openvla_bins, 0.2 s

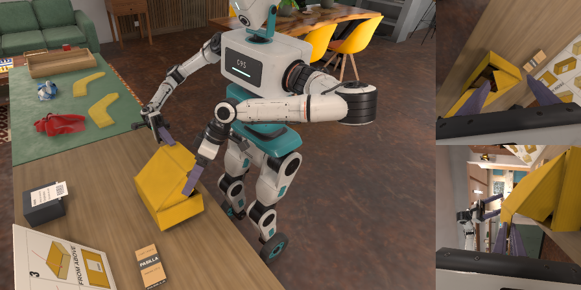R -173 0 1047, 52 52 -68, 7 76 64, 8. L -82 111 841, -42 78 47, -16 44 -88, 95. Base. Camera 818, 0 -79 -62

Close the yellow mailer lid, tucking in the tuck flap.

128 136 134 99 101 163 0 115 118 144 123 177 135 204 128 128 128
